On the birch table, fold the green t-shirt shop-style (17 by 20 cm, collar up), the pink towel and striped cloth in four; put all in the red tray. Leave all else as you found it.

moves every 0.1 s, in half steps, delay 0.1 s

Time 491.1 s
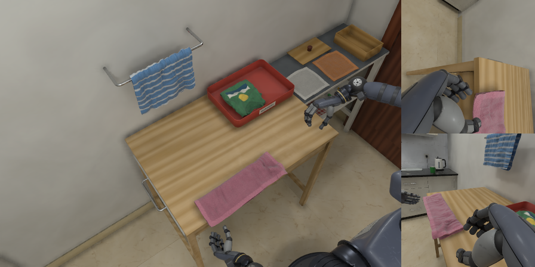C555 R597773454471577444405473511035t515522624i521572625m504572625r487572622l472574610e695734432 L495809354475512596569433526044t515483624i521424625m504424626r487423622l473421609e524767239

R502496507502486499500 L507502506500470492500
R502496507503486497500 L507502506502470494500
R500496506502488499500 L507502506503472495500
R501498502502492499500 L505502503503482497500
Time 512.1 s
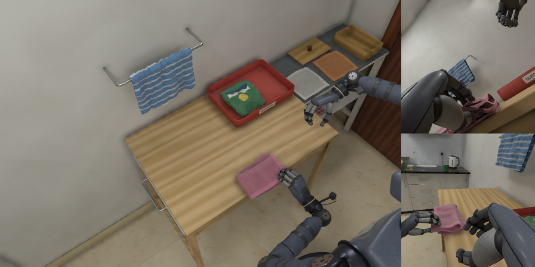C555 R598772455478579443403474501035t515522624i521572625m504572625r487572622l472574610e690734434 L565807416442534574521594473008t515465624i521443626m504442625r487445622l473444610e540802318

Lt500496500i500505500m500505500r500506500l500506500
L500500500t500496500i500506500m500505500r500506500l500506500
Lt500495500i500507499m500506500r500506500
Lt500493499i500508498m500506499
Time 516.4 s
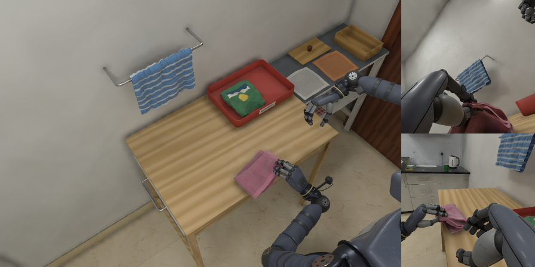C555 R598772455478579443403474501035t515522624i521572625m504572625r487572622l472574610e690734434 L559796421432524569525596491000t515462625i523448626m509447627r487453622l472451610e544801325

L499490498
L500494500502498499500
L500498500
hold
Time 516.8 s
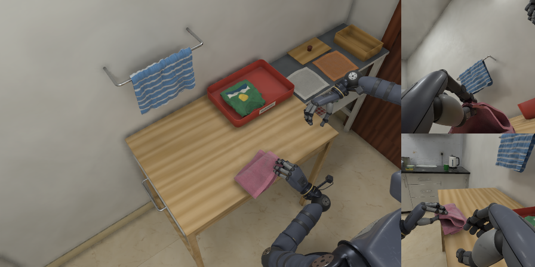C555 R598772455478579443403474501035t515522624i521572625m504572625r487572622l472574610e690734434 L558794421432523569526596493000t515462625i523448626m509447627r487453622l472451610e544801326

hold
hold
L497494497502500499500
L495486495505500497500e489494501
L493482494507500498500
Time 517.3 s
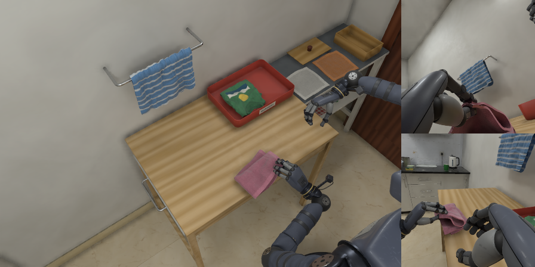C555 R598772455478579443403474501035t515522624i521572625m504572625r487572622l472574610e690734434 L558793420432523570527596495000t515462625i523448626m509447627r487453622l472451610e543801326

L491482494507498498500
L491482494507498498500
L491480496507498498500
L488480499507498498500
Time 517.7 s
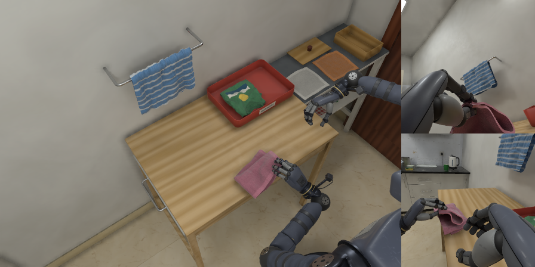C555 R598772455478579443403474501035t515522624i521572625m504572625r487572622l472574610e690734434 L556789419432521570529596500000t515462625i523448626m509447627r487453622l472451610e542800326

L485480500507496496500
L485482500505496497500
L486486505505496497500
L482490512502494499500
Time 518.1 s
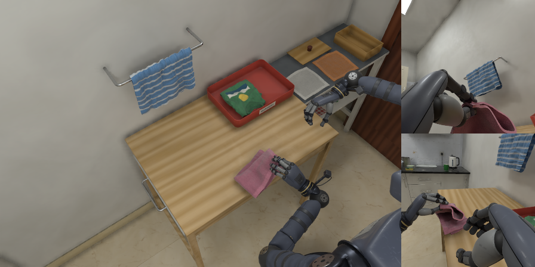C555 R598772455478579443403474501035t515522624i521572625m504572625r487572622l472574610e690734434 L552785420430519569531595505000t515462625i523448626m509447627r487453622l472451610e541800326

L479494517501492498500
L473496524498492499500
L470496527498492499500e498488524
L479498524498494499500
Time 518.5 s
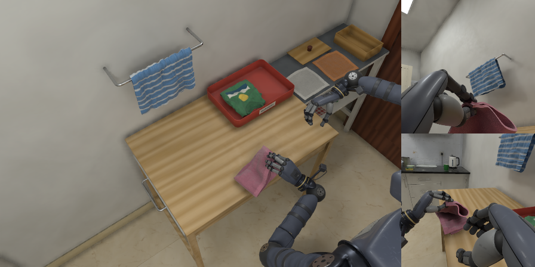C555 R598772455478579443403474501035t515522624i521572625m504572625r487572622l472574610e690734434 L547784424426520565531595506000t515462625i523448626m509447627r487453622l472451610e542798330

L492506516496496499500
L503520513493498502500
L511532513490498508500
L513538512490498508500
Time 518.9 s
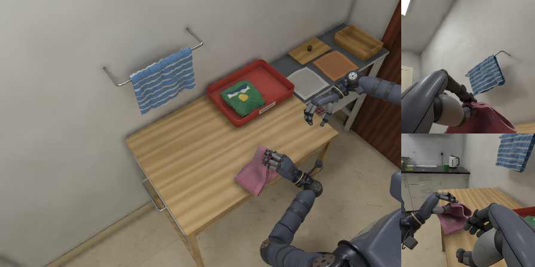C555 R598772455478579443403474501035t515522624i521572625m504572625r487572622l472574610e690734434 L548789428424522561528596501000t515462625i523448626m509447627r487453622l472451610e544798332

L512538509490500506500
L509534506491500504500
L508530502491500504500
L511524499489502501500
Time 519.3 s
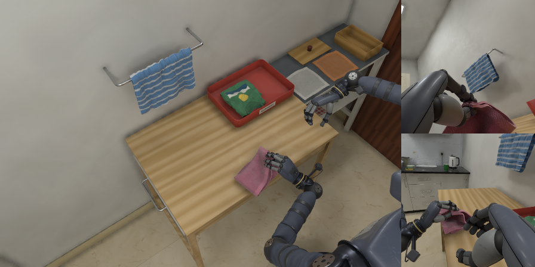C555 R598772455478579443403474501035t515522624i521572625m504572625r487572622l472574610e690734434 L549795429423523560525597496000t515462625i523448626m509447627r487453622l472451610e547799333

L511522497490502499500e501502496
L509520496490502497500e501502498
L507518496492502498500
L507516496493502496500
